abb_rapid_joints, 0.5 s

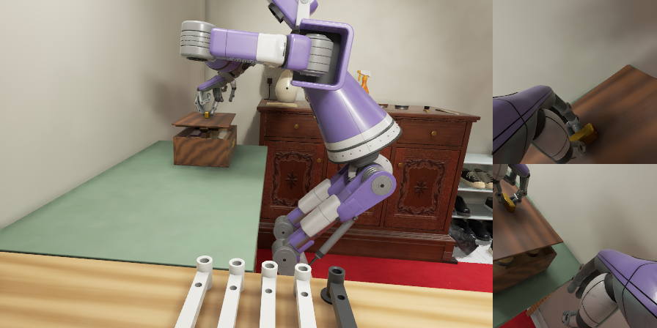R joints 68 109 -42 128 104 -41 -5, 400 -340 956, 0 1 -100, 88 47 0, 26, tips 15 26 124, 24 67 125, 6 68 125, -10 40 66. L joints 126 15 -95 127 55 -101 113, 421 -42 930, 5 0 -100, -100 -4 -5, 11, tips 15 -34 124, 23 -59 125, 6 -59 125, -10 -43 56. Torso joints 362. Base. Camera 169 1154 1072, 8 -96 -27, -99 -9 4
T_ROB_R: MoveAbsJ [68.0,109.0,-41.6,127.6,103.5,-41.4,-4.9], vmax, fine, tool0;
T_ROB_R: g_MoveTo 25.9;
T_ROB_R: Set_thumb [15.2,26.3,124.4];
T_ROB_R: Set_index [23.7,67.0,125.4];
T_ROB_R: Set_middle [6.4,67.5,125.2];
T_ROB_R: Set_ring [-9.9,40.0,65.9];
T_ROB_L: MoveAbsJ [126.0,14.8,-95.0,126.9,55.1,-100.7,112.7], vmax, fine, tool0;
T_ROB_L: g_MoveTo 10.6;
T_ROB_L: Set_thumb [14.8,-33.7,124.0];
T_ROB_L: Set_index [22.9,-59.4,124.9];
T_ROB_L: Set_middle [6.4,-59.2,125.4];
T_ROB_L: Set_ring [-10.1,-43.1,55.8];
Set_torso [362.3];
Set_base [0.0,0.0,0.0];

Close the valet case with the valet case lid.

T_ROB_R: MoveAbsJ [67.9,108.9,-41.9,127.6,103.4,-41.2,-4.9], vmax, fine, tool0;
T_ROB_R: g_MoveTo 26.0;
T_ROB_R: Set_thumb [14.8,26.1,125.1];
T_ROB_R: Set_index [23.9,66.8,125.7];
T_ROB_R: Set_middle [6.4,67.8,125.6];
T_ROB_R: Set_ring [-10.0,40.0,66.0];
T_ROB_L: MoveAbsJ [124.3,12.7,-97.0,125.6,52.8,-100.2,114.2], vmax, fine, tool0;
T_ROB_L: g_MoveTo 0.0;
T_ROB_L: Set_thumb [16.2,-54.7,116.1];
T_ROB_L: Set_index [21.5,-49.4,121.3];
T_ROB_L: Set_middle [5.6,-48.1,120.4];
T_ROB_L: Set_ring [-10.1,-43.1,55.7];
Set_torso [363.6];
Set_base [-0.1,0.0,0.0];
